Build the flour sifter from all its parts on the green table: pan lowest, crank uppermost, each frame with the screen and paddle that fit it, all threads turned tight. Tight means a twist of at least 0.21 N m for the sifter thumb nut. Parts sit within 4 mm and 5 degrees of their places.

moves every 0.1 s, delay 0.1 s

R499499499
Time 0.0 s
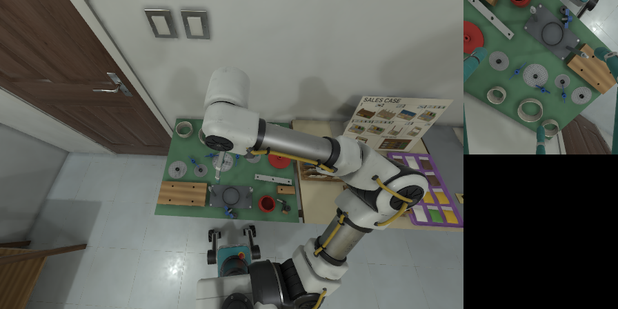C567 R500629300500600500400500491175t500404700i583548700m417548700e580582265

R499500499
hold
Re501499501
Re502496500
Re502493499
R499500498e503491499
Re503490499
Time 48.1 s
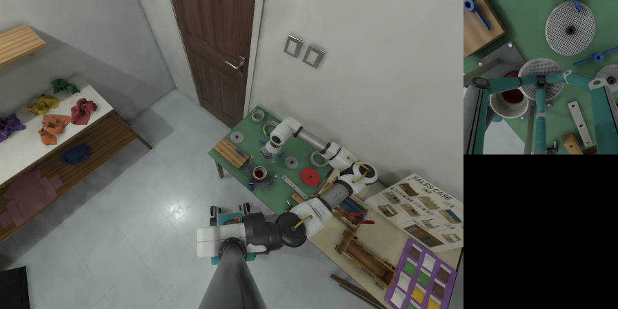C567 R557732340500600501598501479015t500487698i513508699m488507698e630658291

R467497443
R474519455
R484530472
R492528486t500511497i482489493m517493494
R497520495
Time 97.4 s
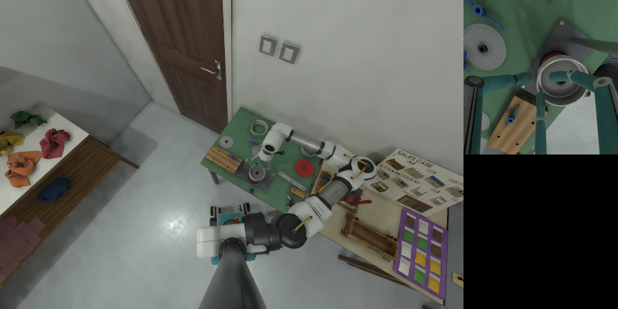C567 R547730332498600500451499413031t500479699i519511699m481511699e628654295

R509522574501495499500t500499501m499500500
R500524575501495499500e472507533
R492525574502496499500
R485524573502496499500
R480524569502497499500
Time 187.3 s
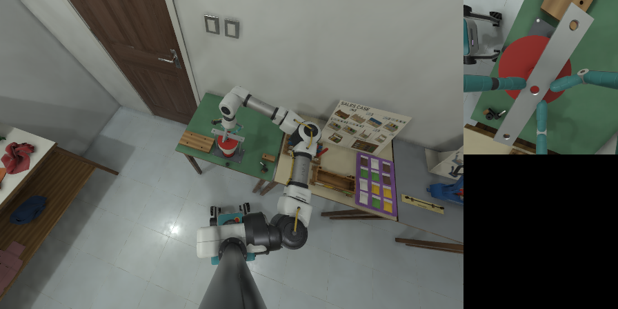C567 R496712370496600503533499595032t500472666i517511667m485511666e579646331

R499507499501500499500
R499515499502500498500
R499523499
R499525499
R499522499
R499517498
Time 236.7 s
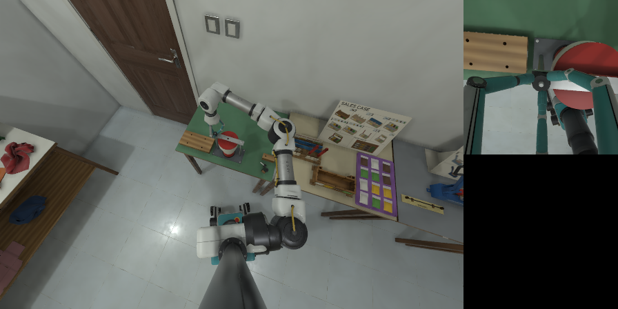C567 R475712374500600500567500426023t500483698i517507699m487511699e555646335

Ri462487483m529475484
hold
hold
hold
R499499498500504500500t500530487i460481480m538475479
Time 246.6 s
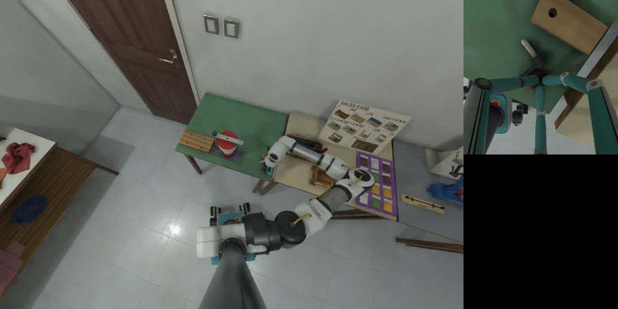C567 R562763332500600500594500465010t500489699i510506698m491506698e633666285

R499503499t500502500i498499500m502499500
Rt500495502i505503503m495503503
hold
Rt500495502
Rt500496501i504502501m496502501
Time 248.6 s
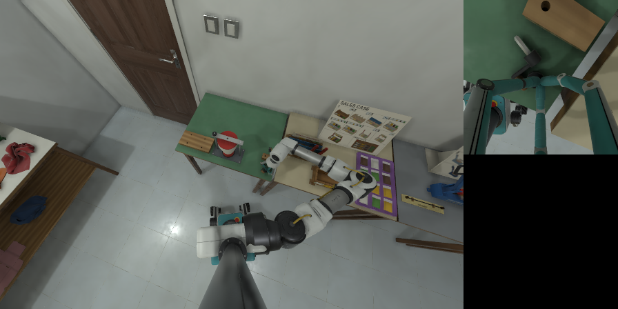C567 R564764331500600500594500465001t500492698i506503698m494503698e634666283

R506501497
R506501497
R505500497t500499501
hold
Rt500500501
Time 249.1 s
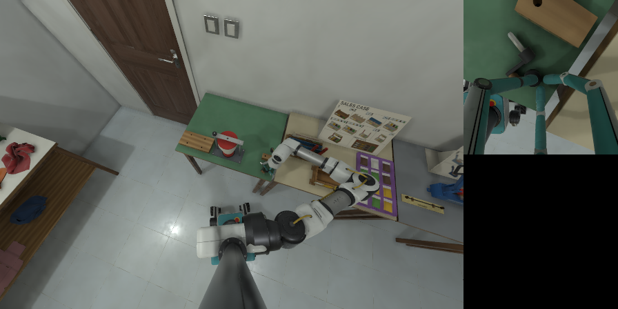C567 R567764330500600500594500465011t500488699i510506700m490506699e636665281

Rt500501500
hold
Rt500502500
hold
Rt500498500i503502500m497502500
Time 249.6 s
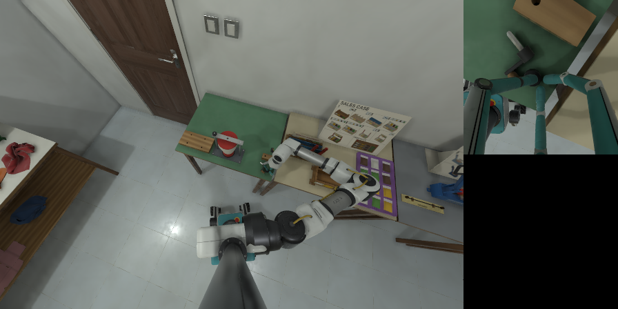C567 R567764330500600500594500465010t500488700i510506700m490506699e636665280

R500497499t500491500i508504500m492505500
R500493499t500483500i512507500m488507500
R499490499t500482500
R499490499t500493500
Rt500501500
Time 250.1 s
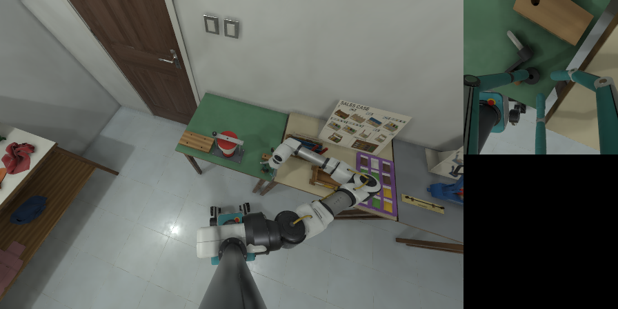C567 R567762330500600500594500465041t500470699i522513700m478513699e636665280

Rt500504500
hold
R499498499
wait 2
R487496500500501500500t500495500i505503500m495503500
R476494501500502500500t500490500i509505500m491505500
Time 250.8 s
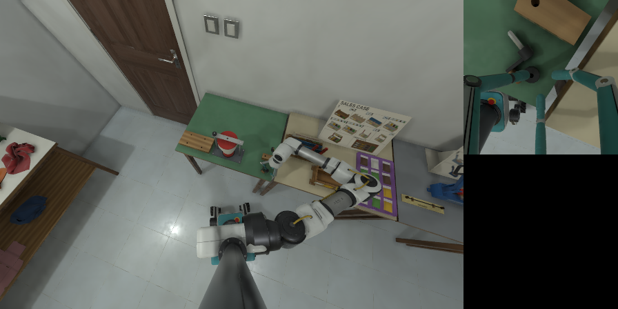C567 R567761330500600500594500465040t500473700i523513700m478513699e636664280

R468494502501503500500
R469497502
R476499501500502500500
R484500500
R492499500500501500500
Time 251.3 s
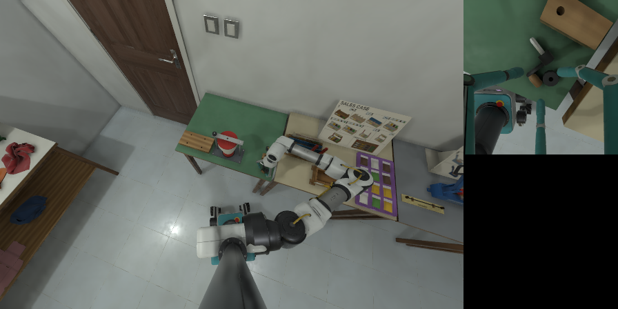C567 R558760331500600500592500462060t500464700i531518700m469518699e632666287

R496499500
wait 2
R499499499
hold
R499502498
R500507499500499500500
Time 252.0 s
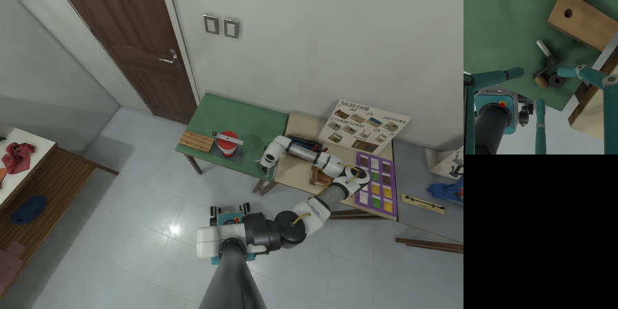C567 R556760331500600500592500461060t500464700i531518700m469518699e631667289

R500513499
R500515499
R499514499
R499511499
R499508499
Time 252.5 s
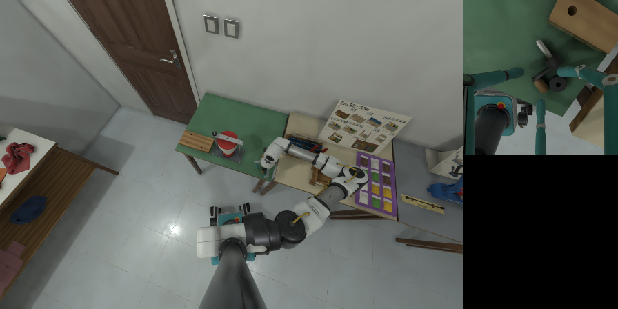C567 R556765331500600500592500462060t500464700i531518700m469518699e630669289

hold
R498502497
R496500495
R493500492
R491499491
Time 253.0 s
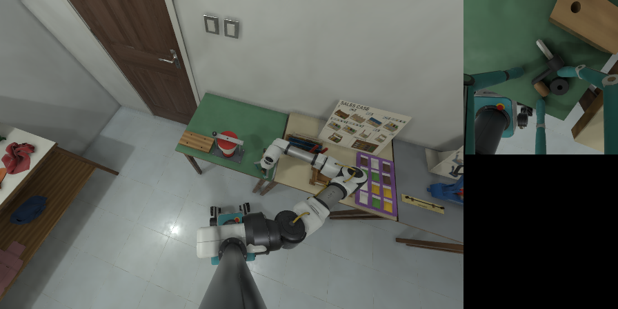C567 R555767330500600500592500462060t500464700i531518700m469518699e630670289

R491499491
R492499492
R494499493
R498499494
R502499495
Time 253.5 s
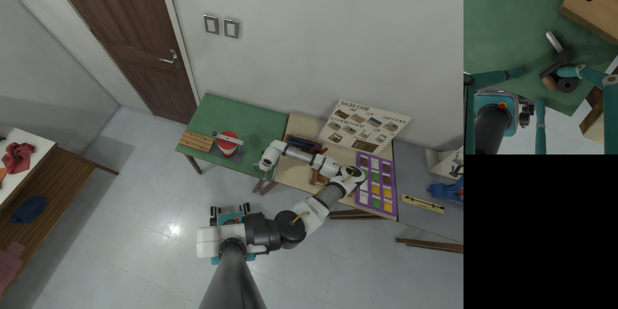C567 R553767327500600500592500462060t500464700i531518700m469518699e629670290

R505499495
R506499495
R506498495
R504498496
R502496497
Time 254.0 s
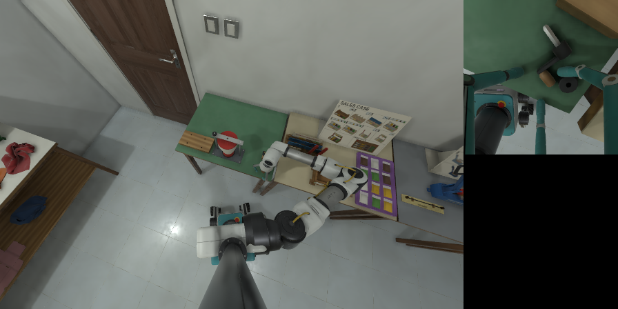C567 R554767326500600500592500462060t500464700i531518700m469518699e631670288

R500491498
R499483499e502491498
R505477501
R516477504
R527482506
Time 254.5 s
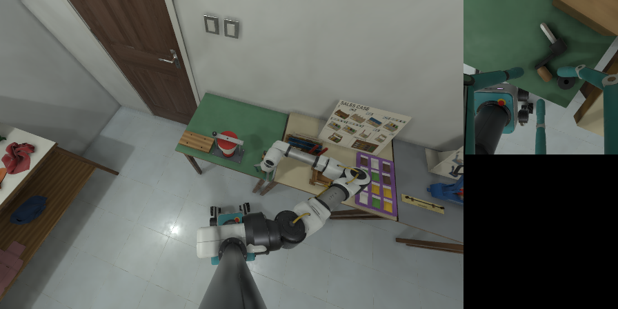C567 R555763325500600500592500462060t500464700i531518700m469518699e632667287

R534490507
R530496506
R519499504
hold
hold
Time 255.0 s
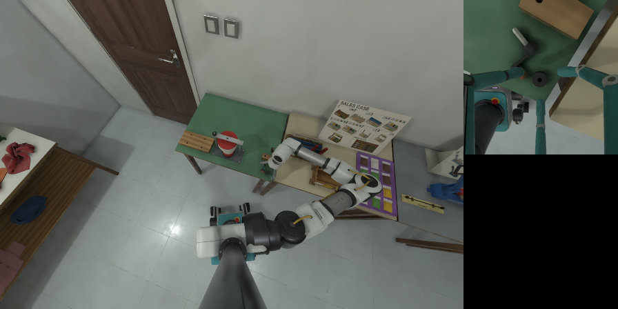C567 R566759328500600500592500462060t500464700i531518700m469518699e636664279

hold
hold
R497501496500511500500t500506500i495497500m505497500
R495505494500521500500t500511500i491495500m509495500
R494513493500521500500t500509498i489494497m511494498
R495520495t500501500i499499500m501500500
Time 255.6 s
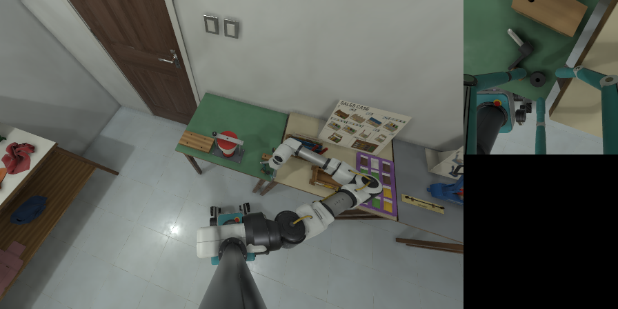C567 R566760328500600500589500454048t500470700i527515700m473515699e637664279

R497520497t500500501i499500500m501500500
R499515498t500513497i485491496m515491496
Rt500502500i499500500m501499500
Ri504502502m496502502
Rt500495502i507504503m493504503
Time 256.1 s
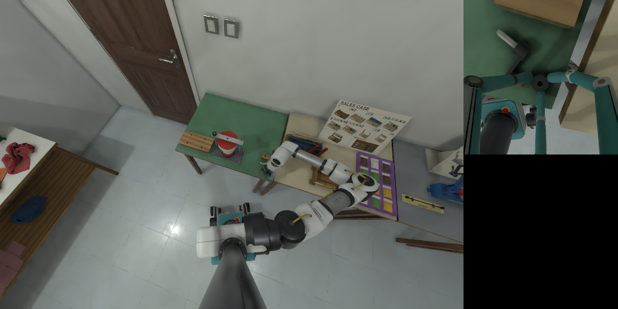C567 R565767327500600500583500444027t500479698i517510697m483510697e636667280

Ri502501501m498501501
hold
Rt500501500
Rt500506500i495497500m505497500
R499499499
Rt500506500i495497500m505497500
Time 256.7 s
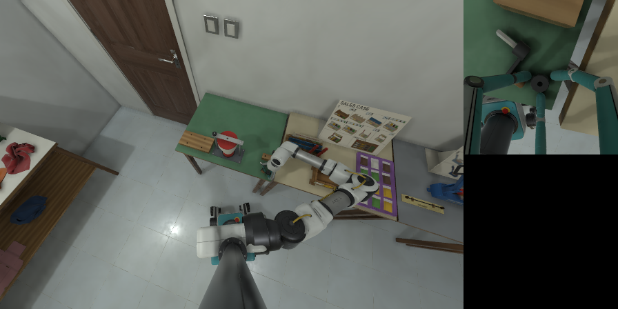C567 R565767327500600500583500444032t500478700i520511700m480511700e636667280

Rt500505498i494497498m506497498
Rt500511496i487492495m513492495
Rt500514495i482489493m518489493
R499488499
R498468499t500514496i481489493m519489493
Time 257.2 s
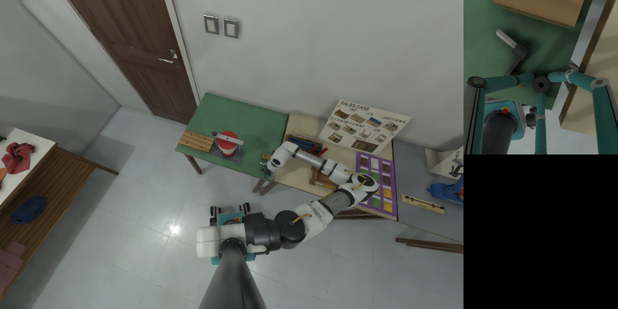C567 R565767327500600500583500444024t500482699i516509699m484509699e636667280

R494447502500499500500
R488431506500497500500
R480429512500488500500m518489493e496482513
R474434516500474499500
R469445519500462499500t500513496i482490493m517489493
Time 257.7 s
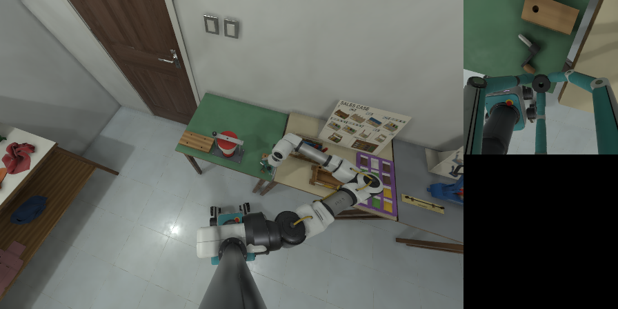C567 R561745329499600500586501450024t500482699i516509699m484510699e636662280

R467455520500454499500
R466462521500452500500
R466466521500451500500
R466468521500451500500
R467470520500451500500
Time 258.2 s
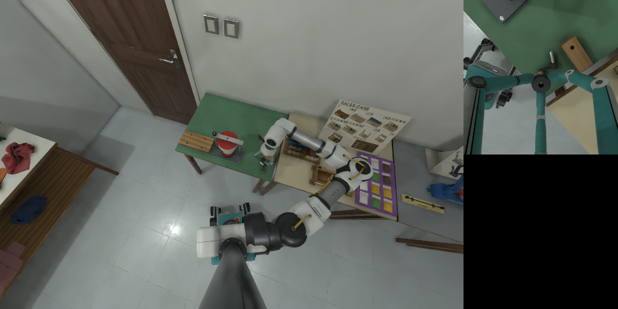C567 R549728338500600500599500511024t500482699i516510699m484509699e628658295

R468471520500451500500e476489529
R468471519500451500500
R468471519500451500500
R468470519501451500500
R466469521501451500500
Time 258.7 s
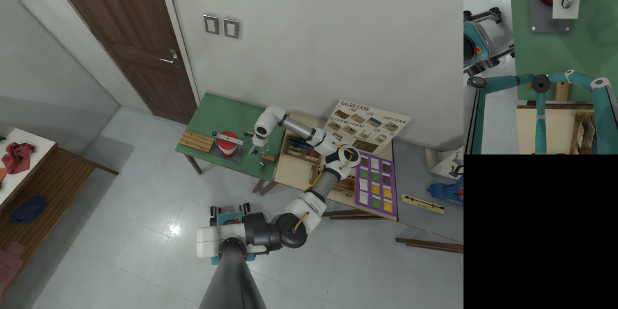C567 R536717346500600500570500571024t500482699i516510699m484509699e617654308

R463466523501451500500
R459465525501451499500
R457465527500451499500
R461472523500455499500
R470482518500464500500e472490516
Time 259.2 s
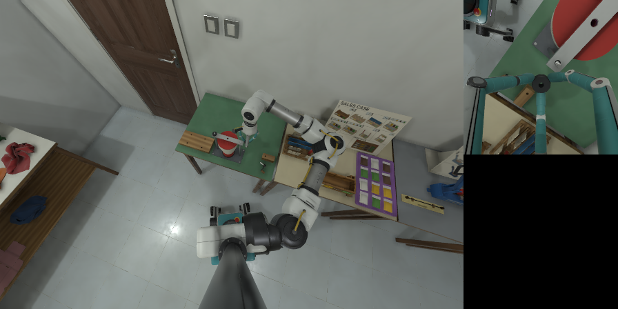C567 R521704356500600500509500600024t500482699i516510699m484509699e602649320

R481494510501476500500
R491502505501487500500
R496504501
hold
hold
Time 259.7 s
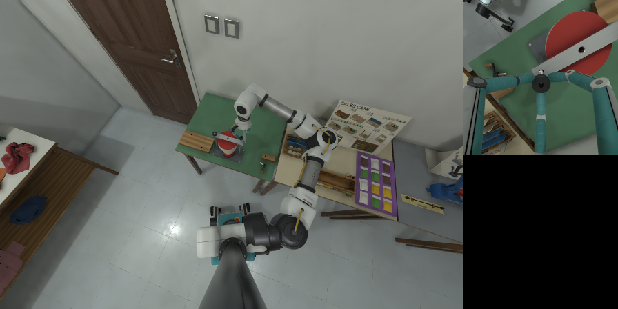C567 R516702360500600500481500598024t500482699i516510699m484509699e595647324

hold
hold
R499507499
R499513498
R499517498
R499515498
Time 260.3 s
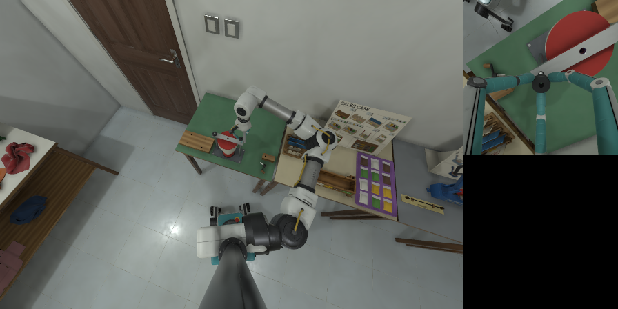C567 R515705360500600501481500598024t500482699i516510699m484509699e595648324

R499511499
R499506499
R499503499
hold
hold
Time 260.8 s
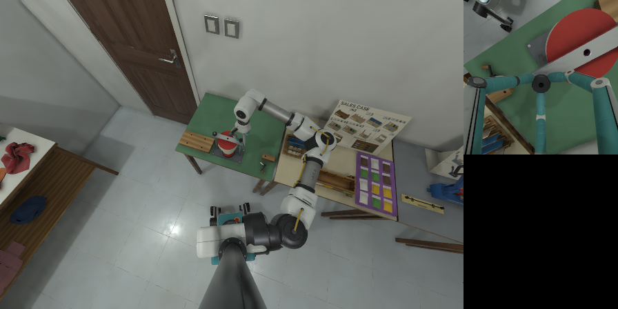C567 R515709360500600501481500598024t500482699i516510699m484509699e595650324

hold
R500502499500482500500
R500505500500464500500
R500507500500450500500
R499506499500452500500
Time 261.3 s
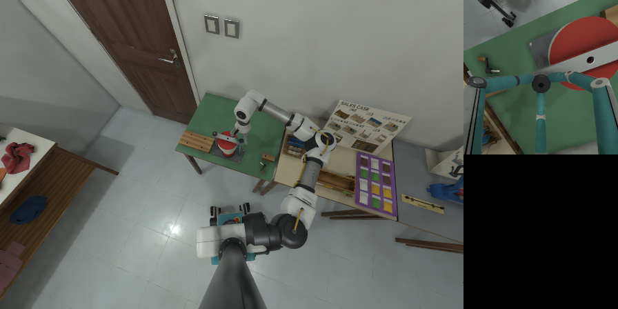C567 R516710360500600501460500592024t500482699i516510699m484509699e595651324

R499503499500486500500
R499501499500526500500t500512497i481490493m518490493
R499499499500559500500e502499499
R499499499500574500500
R499499499500579500500
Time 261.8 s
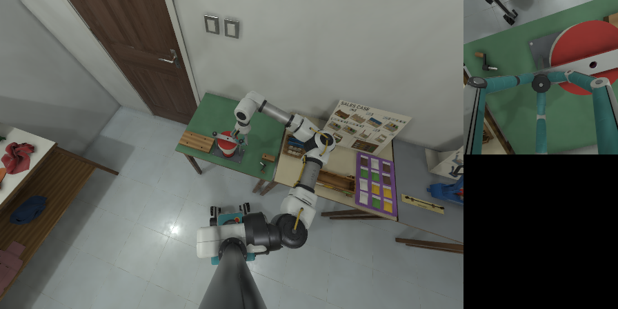C567 R516712360500600500469500595024t500482699i516509699m485510699e596652324

R499499499500580500500t500511497i482492494m516489494
R499499499500580500500i483493494m515490494
R499499499500579500500m514490494e502498499
R499499499500579500500t500510497m514491495
R499499499501580500500i484493494
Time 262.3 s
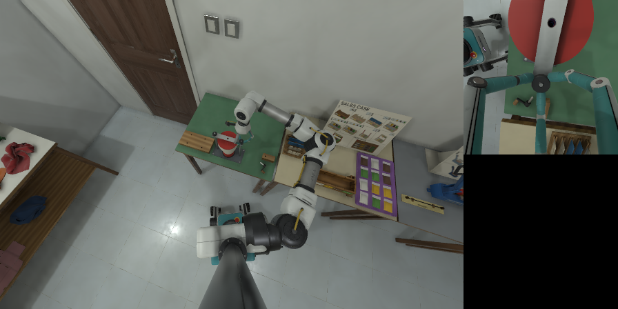C567 R515712360500600500571500570024t500482699i516509699m484509699e595651324

R500499499501580500500
R500499499500580500500
R500499499500580500500
R499499499500580500500t500512497i483493494m515490494e501497499
R499499499500580500500
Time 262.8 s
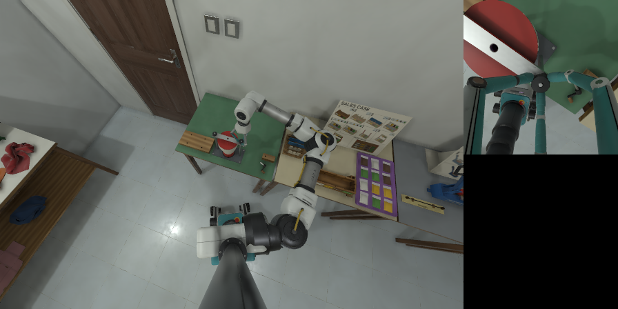C567 R516712360500600500594500467024t500481699i516509699m484509699e596651324

R499499499501580500500m516490494
R500499499500580500500m516491494
R500499499500580500500t500511497i484493495
R499499499500580500500t500510497i485493495m515491495
R499499499500580500500m514491495
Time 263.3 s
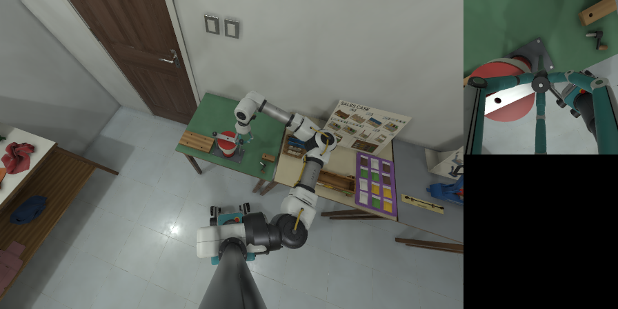C567 R516712360500600500512500401024t500482699i516509699m484509699e596650324

R499499498500580500500i486493495e502497499
R499499498500580500500
R499499499500580500500
R499499499500580500500
R499499499500580500500
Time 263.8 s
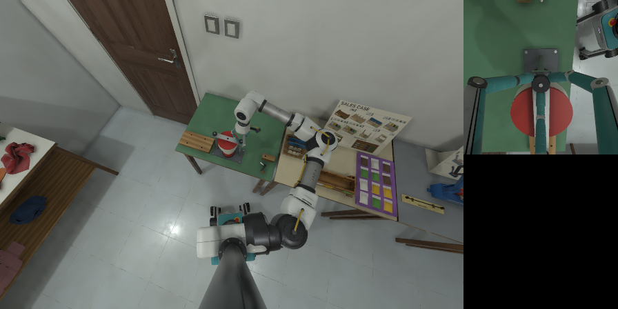C567 R516712360500600500416500445024t500482699i516509699m484509699e596649324

R499499499500576500500
R499499499500555500500
R499499499500531500500
hold
hold
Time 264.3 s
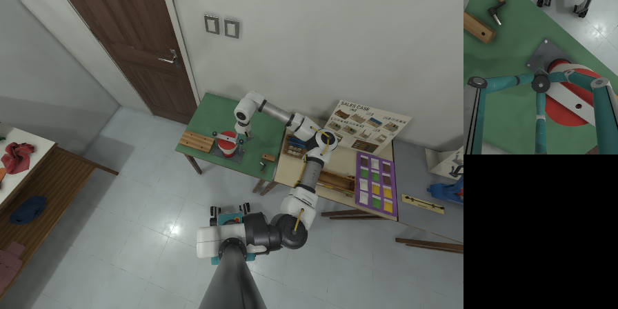C567 R516712360500600500403500522024t500482699i516509699m484509699e596649324

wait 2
R499498499t500505499i493497498m507496498
R499498499500496500500t500501500i500500501m500500501
R499497499500476500500t500499500i501500500m499500500
R499498499500452500500t500498500i501501500m499500500
R499498499500433500500t500498499i501501499m499501499e502500499
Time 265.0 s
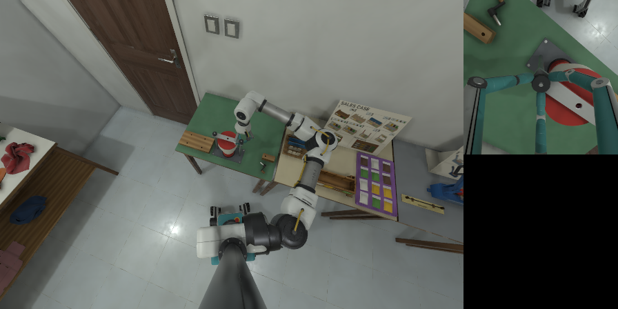C567 R515712360500600500402500518027t500480700i518510700m483510700e596649324

R499499498500424500500t500498499i502501499m498502499
R499499498500421500500t500496500i503502500m496503500
R499499498501420500500
R499499499501420500500
R500499499501420499500i501500500
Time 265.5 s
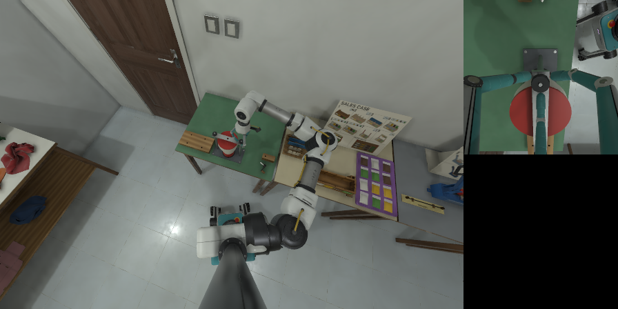C567 R515712360500600500432500427036t500476699i521513699m479513699e596649324

R500499499500420499500e502501499
R499499499500420499500t500499500
R499498499500421500500
R499498499500421500500
R499499499500421500500
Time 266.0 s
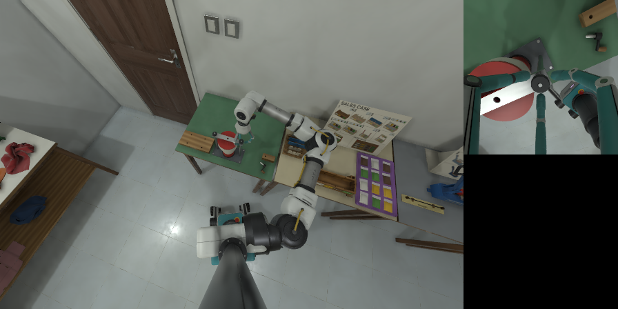C567 R516712360500600500536500407038t500475699i522513699m478513700e596650324

R499499499500420500500
R498499498500420500500e502500499
R499499498500420500500
R499499498500420500500
R499499499500420500500
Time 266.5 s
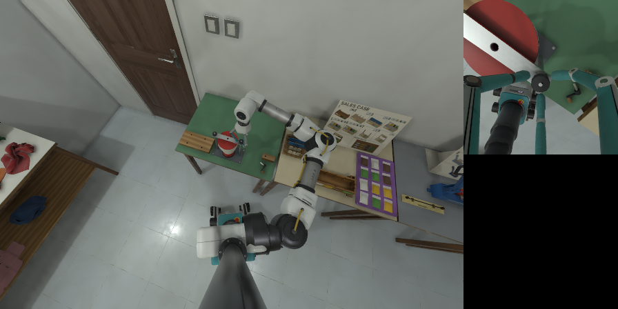C567 R516712360500600500600500491038t500474699i522513699m478513700e596650324

R499499499500420500500
R499499499500421500500
R499499499500421500500
R499499499500421500500e502501499
R499499499500420500500
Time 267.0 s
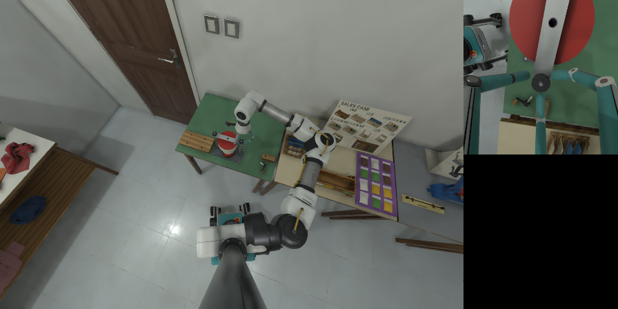C567 R516712360500600500553500585038t500474699i522513699m478513700e596652324

R499498499500420500500
R499498499500420500500
R499499499500424500500
R499499499501445500500
R499499499501469500500
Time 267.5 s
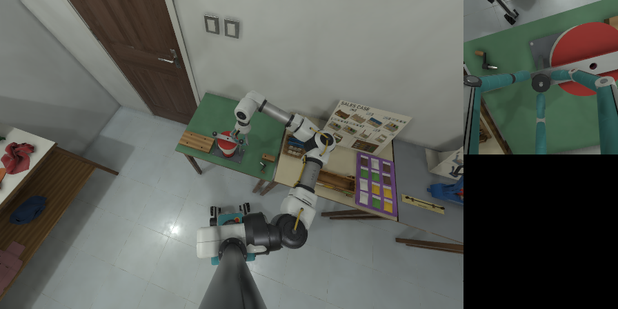C567 R516712360500600500448500585038t500474699i522513699m478513700e596652324

hold
hold
hold
hold
Rt500504500i496498500m504497500
R499500499
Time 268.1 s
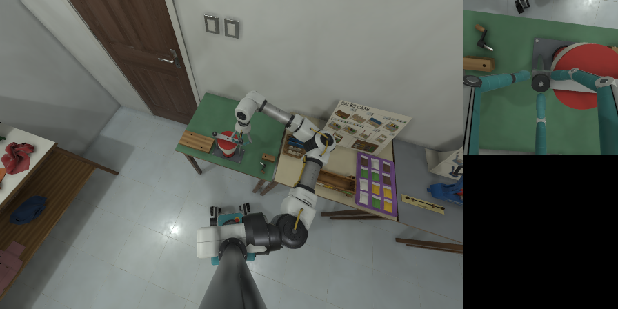C567 R515712360500600500427499568038t500474699i522513699m478513700e596652324

R499500499500502499500t500504500i496498500m504497500
R499500498500508499500t500504500i497498500m503498500
R500499498500529500500t500507498i491494497m510495497e501497499
R500499499500551500500t500515495i480488492m521488492
R500499499500569500500m519488492
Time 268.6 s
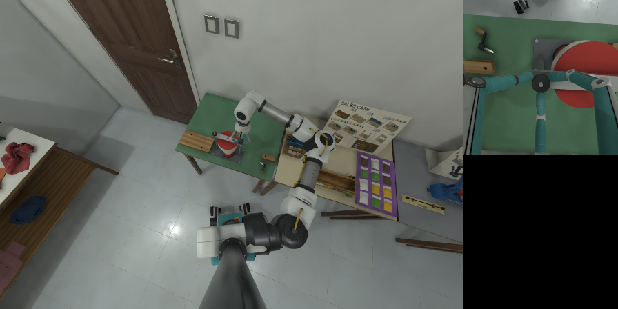C567 R516712360500600500433500575026t500481699i517509699m484510700e596652324

R499499499500576500500t500512496i480491493m517488493
R499499499500579500500m516488493
R499498499500580500500t500513496i478491492m518487493
R499499499501580500500t500515495i476489491m520486491e504498498
R499499499501580500500t500517494i475489490m521486490
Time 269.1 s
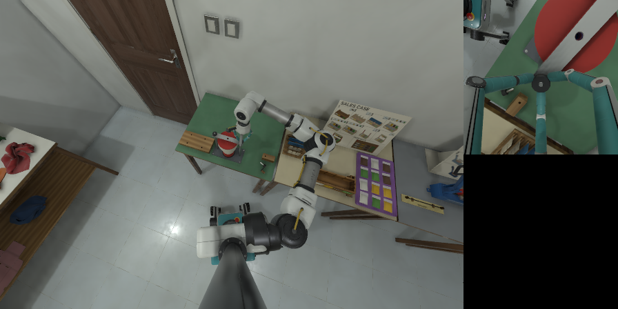C567 R516712360500600500528500596024t500482698i517509699m485509699e595652324

R499499499501580500500t500516494
R499499499500580501500i476489491
R500498499500580501500
R500498499500580500500t500519494i473487489m525485489
R499498499500580500500t500520493i472486488m527484488
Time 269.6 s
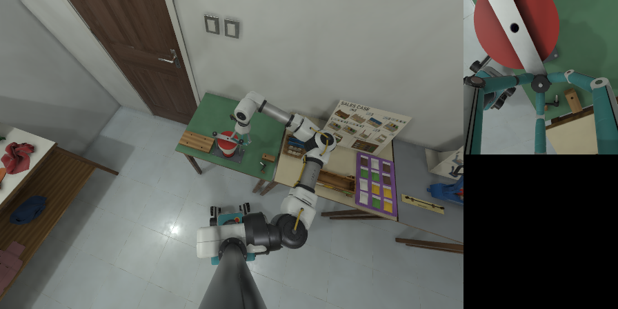C567 R516712360500600500599500517023t500482698i515509699m484508699e596651324

R499499499500580500500e501496499
R499499499500580500500i473486488
R499498499500580500500
R499498499500580500500
R500498499500580500500
